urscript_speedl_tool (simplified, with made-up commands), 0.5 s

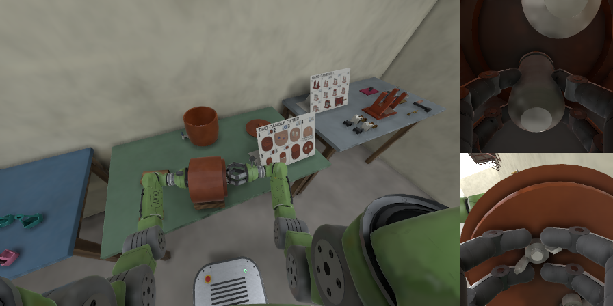R -16 629 393, -100 0 -9, -9 33 94, 7, tips 18 -11 131, 18 12 131, -18 11 131, -18 -10 130. L -108 630 385, 99 -1 11, -11 0 99, 26, tips 18 21 145, 18 -21 145, -18 -22 145, -18 22 145. Base. Head -10 50. Camera 790, 0 77 64, 100 0 0

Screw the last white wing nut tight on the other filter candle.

right: speedl(in_tool([-0.001, -0.001, -0.021, 0.00, 0.00, -0.52]), a=5)
right: rq_move(239)
right: set_thumb([0.000, 0.000, 0.000])
right: set_index([0.000, -0.004, -0.003])
right: set_middle([0.000, 0.000, 0.000])
right: set_ring([0.000, 0.002, -0.003])
left: speedl(in_tool([0.000, 0.000, -0.001, 0.00, 0.00, 0.00]), a=5)
left: rq_move(189)
left: set_thumb([0.001, 0.052, 0.017])
left: set_index([-0.006, -0.073, 0.033])
left: set_middle([-0.006, -0.076, 0.037])
left: set_ring([-0.006, 0.077, 0.036])
set_base([0.000, 0.000, 0.000])
set_head([0.00, 0.00])
